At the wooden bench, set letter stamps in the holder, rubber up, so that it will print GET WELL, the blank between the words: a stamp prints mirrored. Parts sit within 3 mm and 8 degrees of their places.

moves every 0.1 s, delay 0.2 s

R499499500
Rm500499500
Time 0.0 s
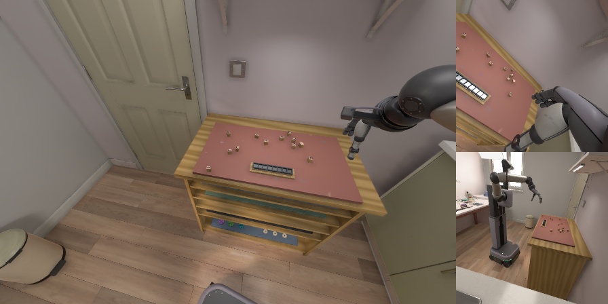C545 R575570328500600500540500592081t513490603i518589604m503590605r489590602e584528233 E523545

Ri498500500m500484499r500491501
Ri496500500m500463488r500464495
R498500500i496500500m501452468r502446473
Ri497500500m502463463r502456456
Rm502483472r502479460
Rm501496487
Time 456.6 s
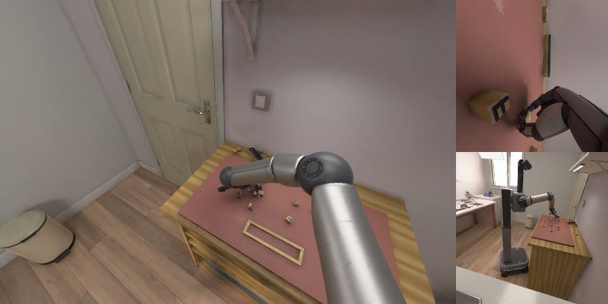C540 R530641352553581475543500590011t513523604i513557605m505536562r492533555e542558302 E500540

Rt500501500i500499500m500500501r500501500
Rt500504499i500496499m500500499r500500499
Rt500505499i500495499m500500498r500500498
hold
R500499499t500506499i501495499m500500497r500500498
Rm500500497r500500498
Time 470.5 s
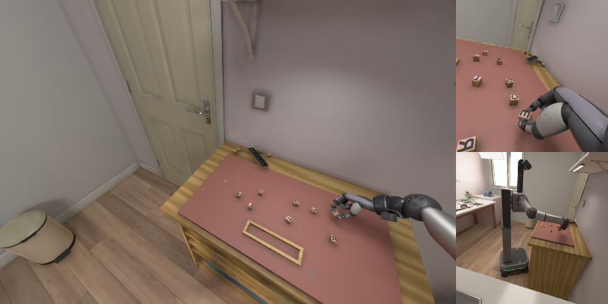C540 R592633324451586488475500597005t513526604i513551605m505537554r492535549e605583236 E500540

hold
hold
R499499500
hold
hold
R499500500
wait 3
R499502500500500501500
R499505500
R499508500500500501500
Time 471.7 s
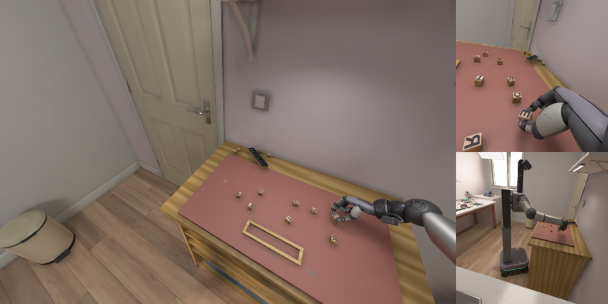C540 R592634323449585487476500597005t513526604i513551605m505537554r492535549e605584235 E500540

R499508500500500501500
R499508500
R499508500
R500506500
R502504501
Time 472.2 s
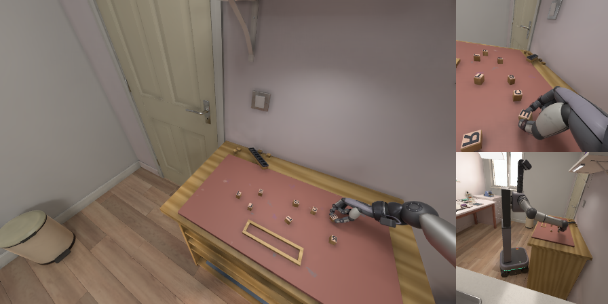C540 R592637323447584487476500597005t513526604i513551605m505537554r492535549e605583236 E500540

R503502501
R503501501
hold
hold
R499500500
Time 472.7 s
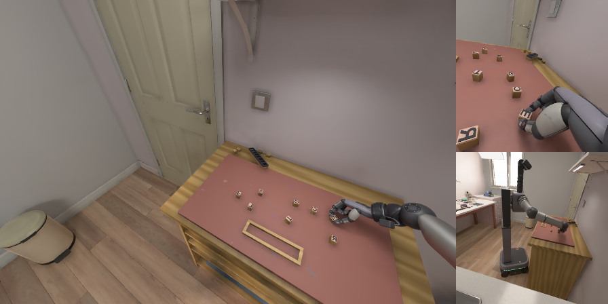C540 R593639323447584488476500597005t513526604i513551605m505537554r492535549e605583238 E500540

hold
hold
Rt500503499i500497499
Rt499500500i500500501
Rt500499500i500502500
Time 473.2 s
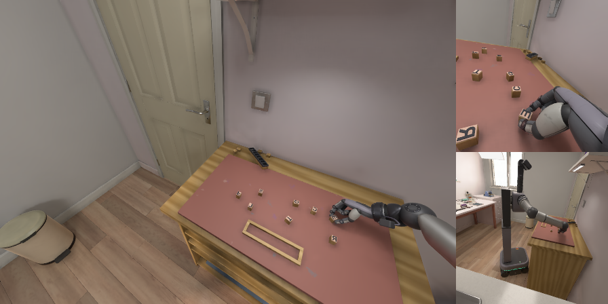C540 R593639323447584487476500597005t513526604i514551605m505537554r492535549e605583238 E500540

Rt500497500i500503500
Rt500496500i500504499
R499499500t500492500i500509500m500500502r500500502
R499494500t500484500i499516500m500500503r500499504
R499488500t500483500i499518500m500499506r500499505
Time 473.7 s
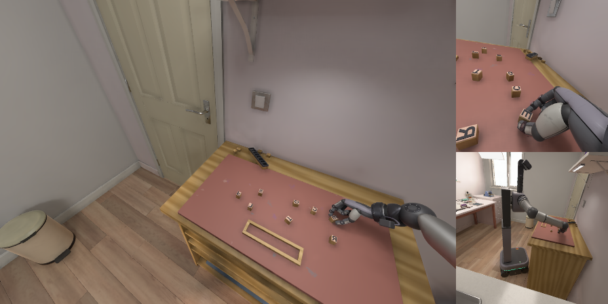C540 R593640323447584487476500597011t513523604i513554605m505537554r492535549e605583238 E500540

R499480500m500499506r500499504
R499473499t500493500i500507500m500500505r500500503
R499468499500502498500
R498465499501504494500
R498466499502508489500m500500501
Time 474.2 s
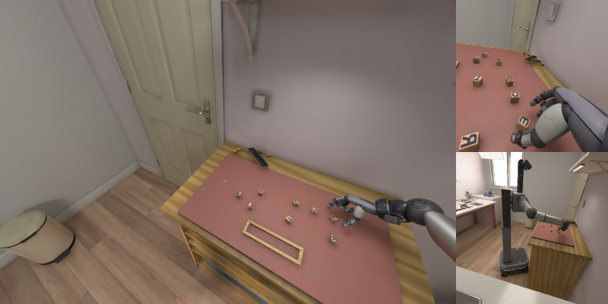C540 R593633323447584488477500597038t513505604i512574605m505536561r492534555e605583236 E500540

R497468499502511485500
R497475499502514482500
R497482499502515479500
R497489499502516478500
R497494500501516478500
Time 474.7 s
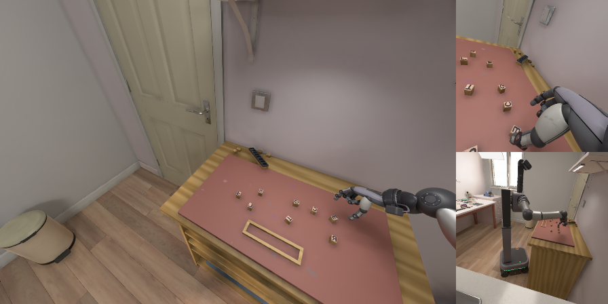C540 R593621323463593495490501599039t513504604i513574605m505536562r492534555e605587229 E500540

R497497500500515479500
R497498501499514481500
R497498501499511485500
R497499501499508489500
R498499500499505493500
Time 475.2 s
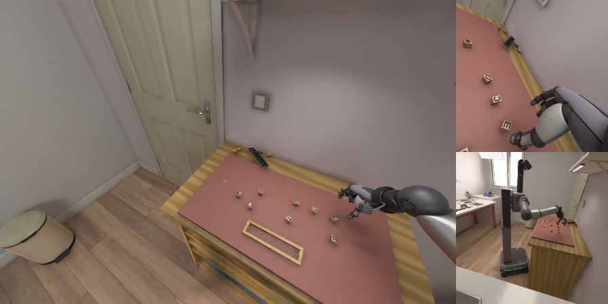C540 R593619323492600500512501599039t513504604i513574605m505536562r492534555e605587226 E500540

hold
hold
hold
hold
B501502500
B505509502
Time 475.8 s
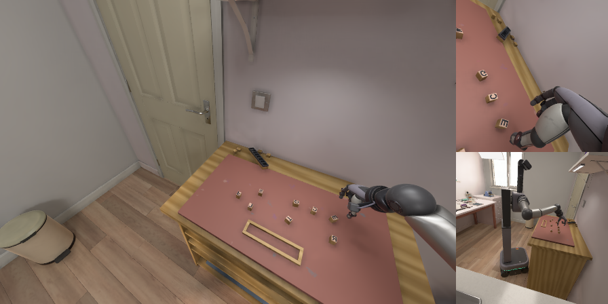C540 R593619323500600500518500598039t513504604i513574605m505536562r492534555e605586228 E500540

B511518504
B517527505
B522536506
B527543507
B530548509
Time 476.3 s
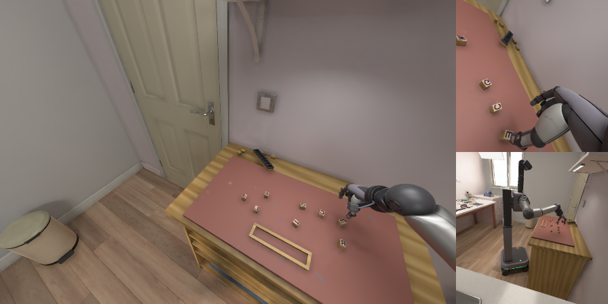C540 R592619323499600500518500598039t513504604i513574605m505536562r492534555e604586228 E500540

B532552510
B533555510
B534556510
B534555510
B532552509
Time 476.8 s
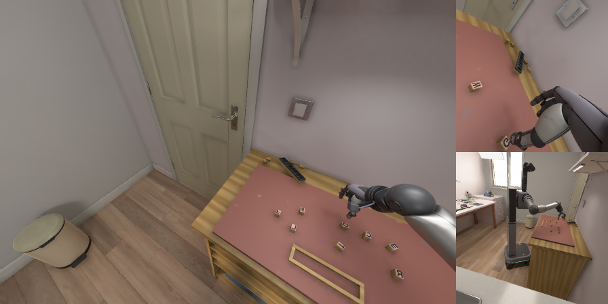C540 R593619323500600500518500598039t513504604i513574605m505536562r492534555e605586228 E500540

B530548509
B527543508
B522536507
B517528505
B512520504
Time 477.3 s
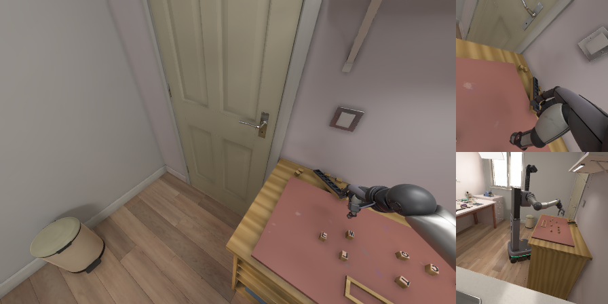C540 R593619323500600500518500598039t513504604i513574605m505536562r492534555e605586227 E500540

B506511502
hold
hold
hold
hold
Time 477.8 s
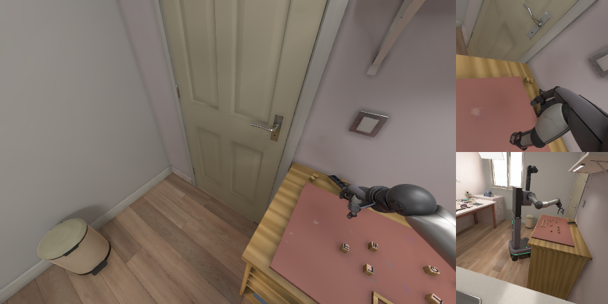C540 R594619323500600500518500598039t513504604i513574605m505536562r492534555e606586227 E500540

hold
hold
hold
hold
Ri500501500m500500501
